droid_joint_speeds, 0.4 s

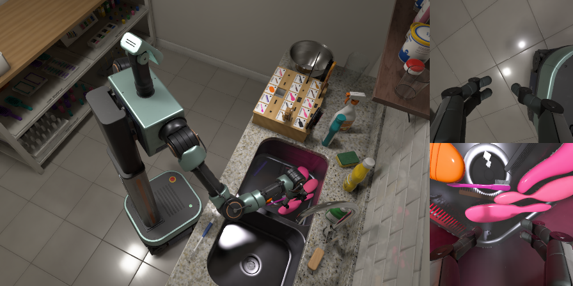R joints 7 50 83 39 -83 1, 473 -581 803, 15 -19 -97, 98 -9 17, 65, tips 0 -42 146, 12 40 146, -12 41 146. L joints -13 8 33 0 -16 90, 132 352 386, 7 13 -99, -2 -99 -14, 32, tips 0 25 145, 12 -24 147, -12 -23 146. Torso joints 687. Base. Camera -221 -796 2193, 34 43 -84, 82 -57 4

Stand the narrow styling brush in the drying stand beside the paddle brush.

[-0.13, 0.10, -0.02, 0.26, 0.19, -1.35, 0.48, 0.000, 0.000, 0.000, 0.000, 0.000, 0.000, 0.000, 0.000, 0.000, 0.00, 0.00, 0.00, 0.00, 0.00, 0.00, 0.74, 0.000, 0.000, 0.000, 0.000, 0.000, 0.000, 0.000, 0.000, 0.000, 0.000, 0.000, 0.000, 0.000]
